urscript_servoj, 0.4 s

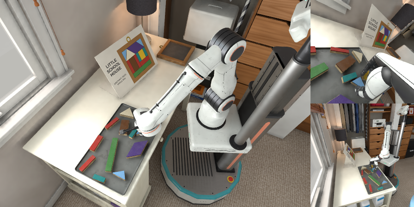R joints -33 9 126 -61 77 111, 459 97 816, 0 0 -100, 23 -97 0, 24, tips 21 34 177, 21 98 178, 9 62 106, -14 57 94, -31 56 85. Torso joints 404. Base. Camera 388 651 1760, 0 -61 -79, -100 -3 3
servoj([-0.5706, 0.1552, 2.1975, -1.0575, 1.3446, 1.9356])
rq_move(209)
set_thumb([0.021, 0.034, 0.177])
set_index([0.021, 0.098, 0.178])
set_middle([0.009, 0.062, 0.106])
set_ring([-0.014, 0.057, 0.094])
set_little([-0.031, 0.056, 0.085])
set_torso([0.404])
set_base([0.000, 0.000, 0.0000])

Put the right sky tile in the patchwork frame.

servoj([-0.5708, 0.1755, 2.2024, -1.0566, 1.3195, 1.9631])
set_thumb([0.021, 0.035, 0.176])
set_index([0.021, 0.099, 0.178])
set_little([-0.030, 0.056, 0.085])
